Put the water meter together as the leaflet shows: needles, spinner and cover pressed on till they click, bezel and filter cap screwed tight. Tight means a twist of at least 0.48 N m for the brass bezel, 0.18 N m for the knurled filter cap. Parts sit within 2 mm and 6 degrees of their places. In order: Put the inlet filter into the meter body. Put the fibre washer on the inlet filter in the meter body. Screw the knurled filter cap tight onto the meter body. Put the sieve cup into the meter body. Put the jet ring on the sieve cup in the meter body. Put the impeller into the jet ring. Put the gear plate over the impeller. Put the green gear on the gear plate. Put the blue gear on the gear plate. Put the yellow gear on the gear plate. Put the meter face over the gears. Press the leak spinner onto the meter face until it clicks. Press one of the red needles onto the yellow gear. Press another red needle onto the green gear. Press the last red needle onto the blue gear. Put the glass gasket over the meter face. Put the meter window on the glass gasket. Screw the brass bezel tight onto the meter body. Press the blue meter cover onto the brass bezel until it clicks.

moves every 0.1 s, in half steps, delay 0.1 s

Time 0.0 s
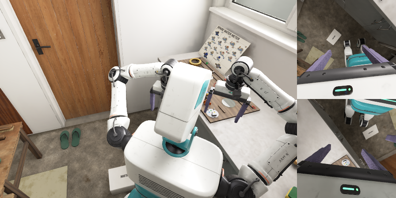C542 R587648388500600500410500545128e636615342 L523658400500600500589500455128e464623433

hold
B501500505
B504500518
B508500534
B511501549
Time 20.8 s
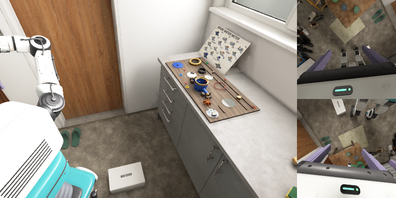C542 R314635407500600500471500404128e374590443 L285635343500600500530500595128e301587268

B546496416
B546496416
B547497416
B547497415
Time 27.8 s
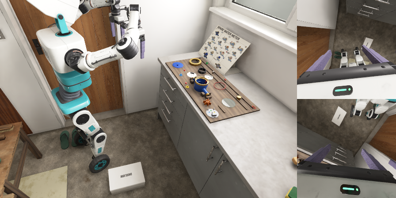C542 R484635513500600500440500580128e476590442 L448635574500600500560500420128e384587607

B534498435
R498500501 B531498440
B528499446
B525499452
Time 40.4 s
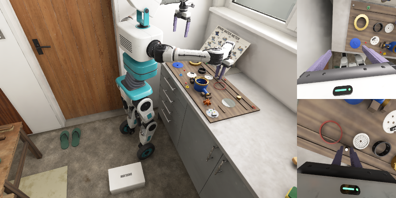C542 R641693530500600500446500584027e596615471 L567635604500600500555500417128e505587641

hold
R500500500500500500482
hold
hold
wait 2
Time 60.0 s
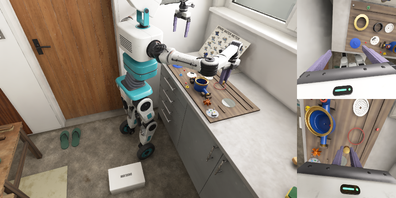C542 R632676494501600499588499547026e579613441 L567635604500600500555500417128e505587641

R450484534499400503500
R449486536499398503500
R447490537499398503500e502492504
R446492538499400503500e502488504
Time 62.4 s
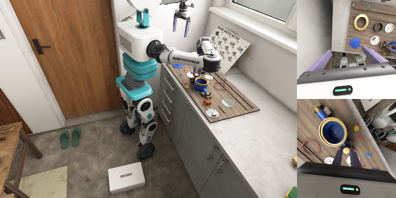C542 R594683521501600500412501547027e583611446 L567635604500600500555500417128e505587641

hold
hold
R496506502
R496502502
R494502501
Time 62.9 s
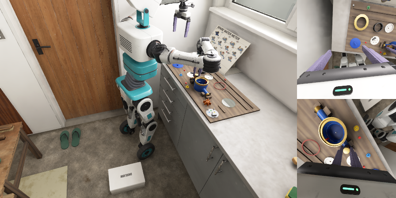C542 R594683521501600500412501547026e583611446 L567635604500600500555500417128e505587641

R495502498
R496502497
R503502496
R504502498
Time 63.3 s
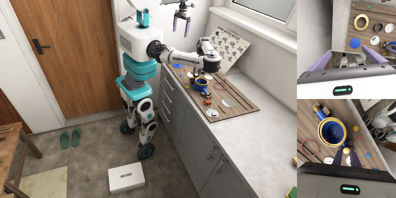C542 R593683521500600500412500547026e583611446 L567635604500600500555500417128e505587641

R503502501
R500502504
R497502504
R498506501
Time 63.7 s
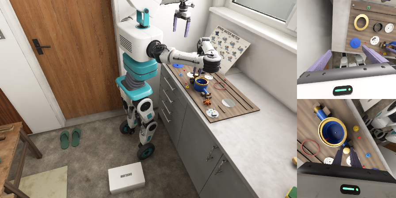C542 R594683521500600500412500547026e583611447 L567635604500600500555500417128e505587641

R499510498
hold
hold
hold
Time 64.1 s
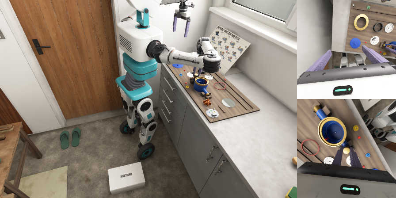C542 R593683521501600500412500547026e583611446 L567635604500600500555500417128e505587641

R499498498
R499486498
R502468499
R500460500
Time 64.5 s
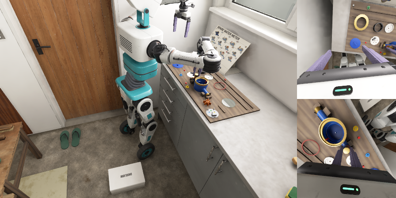C542 R593681521500600500412500547026e583611446 L568635604500600500555500417128e505587641

R500464500
R500470500
R500482500
hold
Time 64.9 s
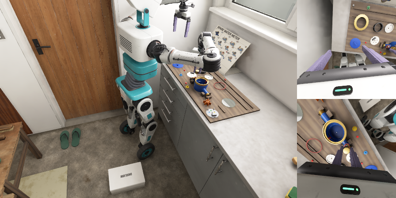C542 R593674521500600500412500547026e583610446 L567635604500600500555500417128e505587641

hold
hold
R500516500
R497532499500498500500
R499542498e499506494
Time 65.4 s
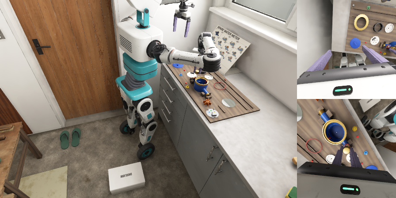C542 R593676521500600500412500547026e583610446 L567635604500600500555500417128e505587641

R500540500
R500532500
R500522500
R497512499
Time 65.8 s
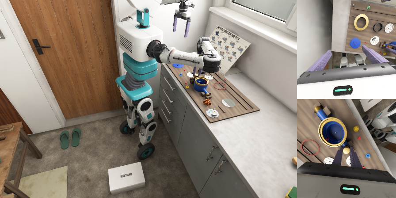C542 R593683521500600500411500546026e583611446 L567635604500600500555500417128e505587641

hold
hold
R497508499
R496504502
R496504500
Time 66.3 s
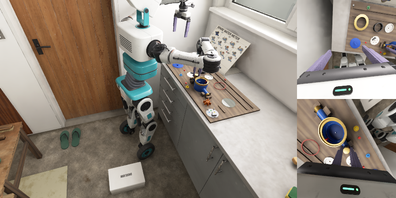C542 R593683521501600500411500546026e583611446 L567635604500600500555500417128e505587641

R496504497
R497504495
R500504496
R503504496
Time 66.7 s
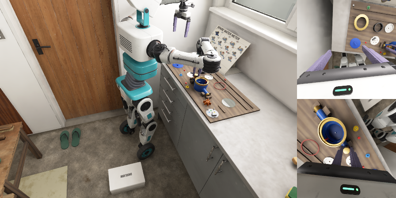C542 R593683521500600501411500546026e583611446 L567635604500600500555500417128e505587641

R502504499
R501504502
R498504501
R498508501
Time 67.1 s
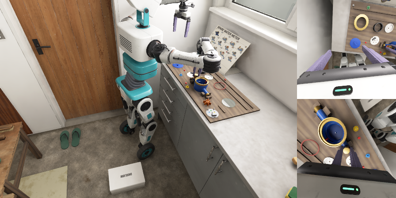C542 R593683521500600500411500546026e583611446 L567635604500600500555500417128e505587641

R499510498
hold
hold
R499498498
R499486498
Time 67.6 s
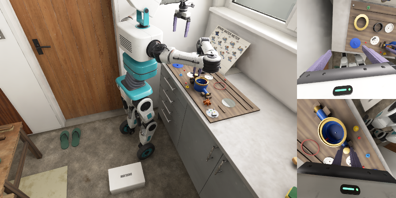C542 R593683521500600500411500546026e583611446 L567635604500600500555500417128e505587641

R500470500
R500460500
R500462500
R500470500
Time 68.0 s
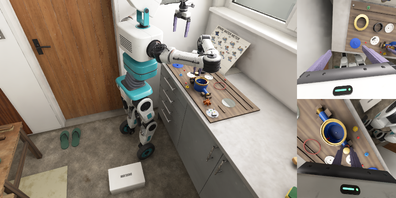C542 R593678520500600500411500546026e583610446 L567635604500600500555500417128e505587641

R500484500
hold
hold
R509498509500502500500
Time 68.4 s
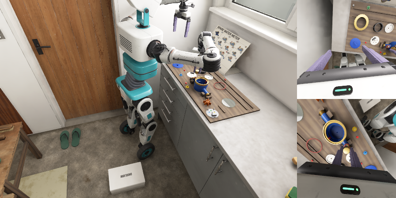C542 R593674520500600500411500546026e583609446 L567635604500600500555500417128e505587641

R522496520500506500500
R540492537500514500500e521476539
R559490555502522499500e526470554
R570486567501530497500e531470572
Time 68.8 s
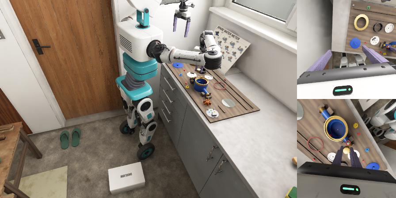C542 R598673525499600500414500551026e585607451 L567635604500600500555500417128e505587641

R574486571499536498500e532474581
R572486568501534497500e526480579
R564488561501526497500e520484571
R546492544502516499500
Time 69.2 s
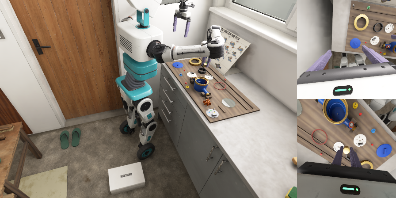C542 R613670540500600499429500570026e592601468 L567635604500600500555500417128e505587641

R528494528502510499500
R516498512
hold
hold
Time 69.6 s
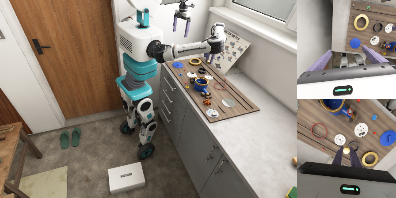C542 R621669546500600500435500576026e594600476 L567635604500600500555500417128e505587641

hold
B500500497
B500500487
B500500473
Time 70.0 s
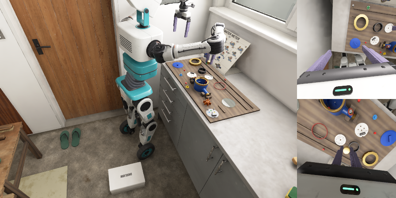C542 R621669545500600500435500576026e594600476 L568635603500600500554500416128e505587641

R500500496 L501500497 B500500459
B500500447
L501500497 B500500438
B500500432
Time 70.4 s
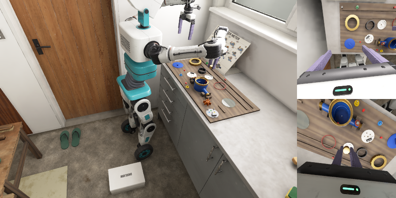C542 R621669526500600500446500584026e586600462 L576635590500600500543500410128e517587637

R499500498 B500500428
B500500426
B500500428
B500500434
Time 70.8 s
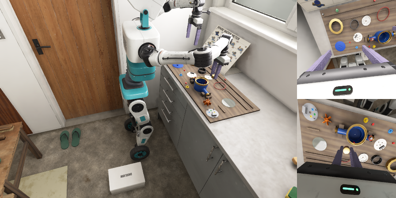C542 R615669494500600500466500594026e568600440 L586635567500600500522500402128e538587626

L500500500 B500500442
B500500451
R501498502 B500500463
B500500477
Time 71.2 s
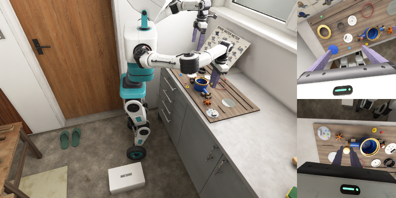C542 R606669472500600500482500598026e549600426 L590635548500600500505500400128e553587613

R500500504 L500500504 B500500490
R500500504
hold
hold
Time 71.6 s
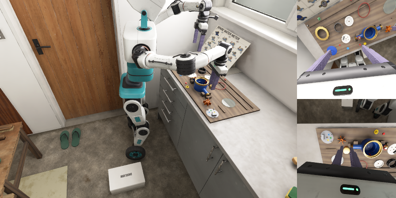C542 R604669469500600500485500599026e544600423 L590635546500600500502500400128e557587610

hold
L499512494499502498460
L500528487500508496460
L500552475501516488460
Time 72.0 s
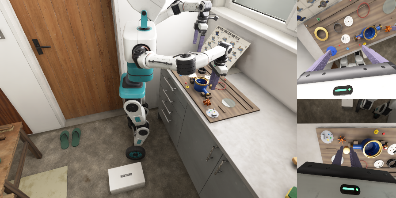C542 R604669469500600500485500599026e544600423 L590637545501600500501500400128e557587610

L503574462499526480500
L504584457497534477460
L503584455495538473460
L502584453492540472460
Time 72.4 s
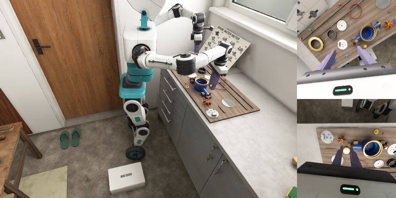C542 R604669469500600500485500599026e544600423 L591653537515599497480500402082e559593611

L502584453490540473467
L502582453488536477500e510538506
L499578455490530481500
L498558467493520488500
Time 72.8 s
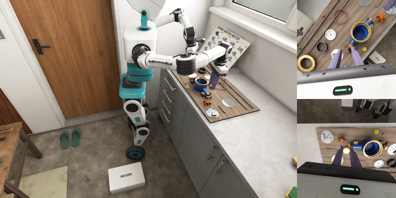C542 R604669469500600500485500599026e544600423 L591672527531594484453500412038e562601612

L499536480494510494500
L501516493496504497500
hold
hold
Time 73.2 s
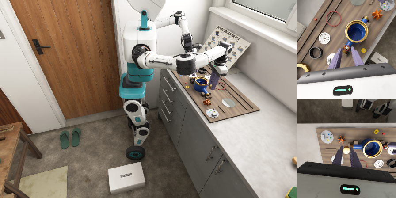C542 R604669469500600500485500599026e544600423 L591678523534592479447500415038e563606611

hold
L504512498500498500500
L506524494500496500500
L510532493
L511532492500498500500
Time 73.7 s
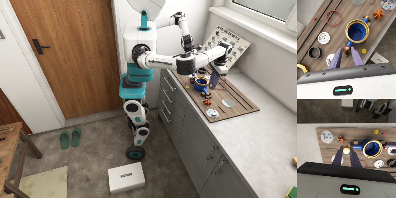C542 R604669469500600500485500599026e544600423 L591681522534592479448500415038e564607611

L509524495500498500500
L504512498
L502504499
hold
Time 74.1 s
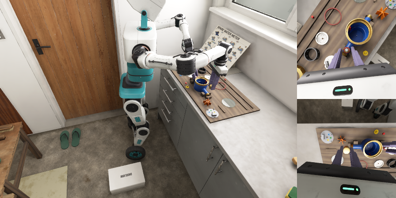C542 R604669469500600500485500599026e544600423 L593686521534592480449500414038e564610609

hold
L500500500500500500486
hold
hold
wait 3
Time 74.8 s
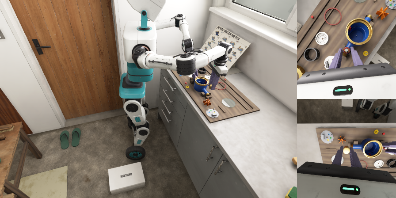C542 R604669469500600500485500599026e544600423 L593686521534592479449500414027e565610608

hold
hold
L501498502502500504500
L501498502506500508500
L501498502509500513500
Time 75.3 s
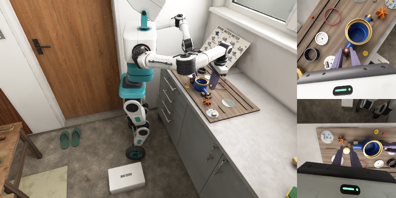C542 R604669469500600500485500599026e544600423 L593686521533592480449500414027e565610608

L501496502511500517500
L501496502509498518500
L501498502509498518500
L503500501510500515500
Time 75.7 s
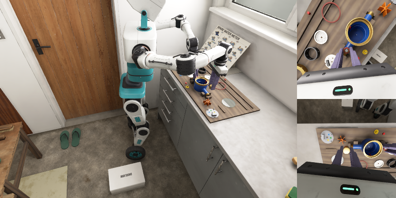C542 R604669469500600500485500599026e544600423 L593685521522597487449500414027e565610603

L502500499510500515500
L502500499508500511500
L500502500505500509500
L501506502505500509500
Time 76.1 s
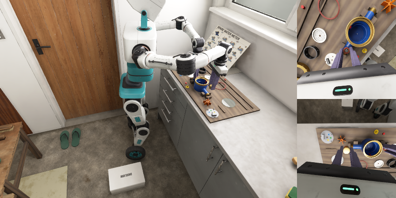C542 R604669469500600500485500599026e544600423 L593685521510599494449500414027e566611597

L501508502507500510500
L501508502507500510500
L500508500507500510500
L500506500
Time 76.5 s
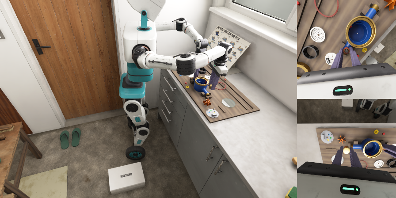C542 R604669469500600500485500599026e544600423 L593687521502600498449500414027e566613593

L500504500
hold
L500504500500500500500
hold
hold
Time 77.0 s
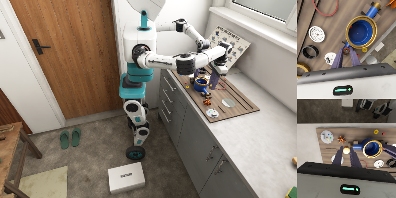C542 R604669469500600500485500599026e544600423 L593687521500600500449500414027e566613591

L500504500500500500506
hold
hold
hold
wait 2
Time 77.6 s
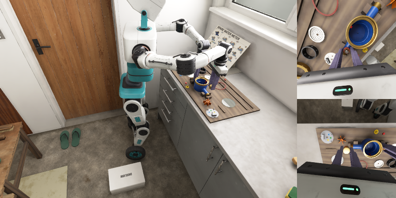C542 R604669469500600500485500599026e544600423 L593688521500600500449500414033e566614591

L500490500
L500476500
L500460504
L500446509
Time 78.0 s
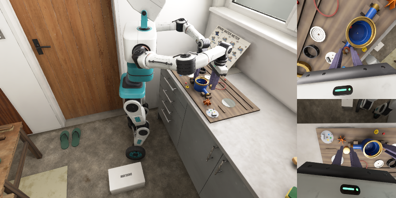C542 R604669469500600500485500599026e544600423 L593684521500600500449500414033e566613591

R498500508500498500500 L507446535500498500487
R495500521500496500500 L514460577500496500500
R491502548500490500500 L520476610500494500500
R486504576500480500500 L523490619500494500500
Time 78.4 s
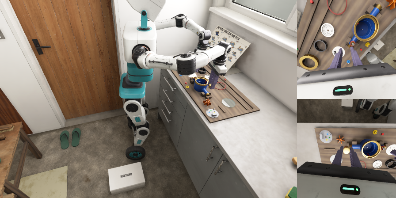C542 R604669472500600500483500599026e545600424 L595674533500600500451500413033e565607599

R480506594500468500500 L522496622501494502500e479496597
R478508607500460500500 L522498622501494502500e474494591
R476508612500456500500 L522496622503492501500
R475506615502456499500e538490568 L523498624503492501500
